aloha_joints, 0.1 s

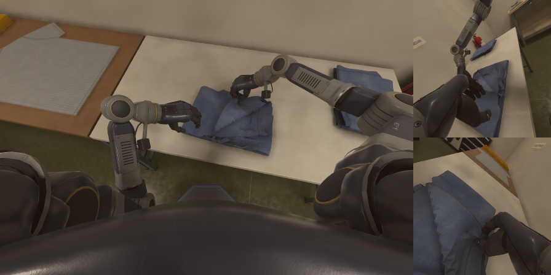R joints 43 72 -100 70 109 -48 -57, 545 -143 873, 1 3 -100, 33 94 3, 0, tips 19 40 123, 21 55 127, 9 52 127, -12 47 121, -28 88 110. L joints 3 4 0 122 50 -101 -52, 352 60 964, 8 -25 -97, -31 91 -26, 36, tips 15 -21 124, 21 -73 126, 4 -72 125, -13 -73 122, -28 -75 109. Torso joints 620. Base. Head 0 66. Camera 93 -1 1457, 40 0 -91, 0 -100 0
[0.046, 0.075, -0.004, 2.136, 0.879, -1.760, -0.900, 0.38, 0.015, -0.021, 0.124, 0.021, -0.073, 0.126, 0.004, -0.072, 0.125, -0.013, -0.073, 0.122, -0.028, -0.075, 0.109, 0.757, 1.264, -1.750, 1.221, 1.906, -0.843, -0.993, 0.00, 0.019, 0.040, 0.123, 0.021, 0.055, 0.127, 0.009, 0.052, 0.127, -0.012, 0.047, 0.121, -0.028, 0.088, 0.110, 0.620, 0.000, 0.000, 0.000, 0.000, 1.152]

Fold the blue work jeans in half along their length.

[0.046, 0.075, -0.004, 2.136, 0.879, -1.760, -0.901, 0.38, 0.015, -0.021, 0.124, 0.021, -0.073, 0.126, 0.004, -0.072, 0.125, -0.013, -0.073, 0.122, -0.028, -0.075, 0.109, 0.757, 1.268, -1.748, 1.225, 1.905, -0.846, -0.988, 0.00, 0.020, 0.074, 0.104, 0.019, 0.031, 0.115, 0.005, 0.039, 0.119, -0.012, 0.047, 0.121, -0.027, 0.089, 0.110, 0.620, 0.000, 0.000, 0.000, 0.000, 1.151]
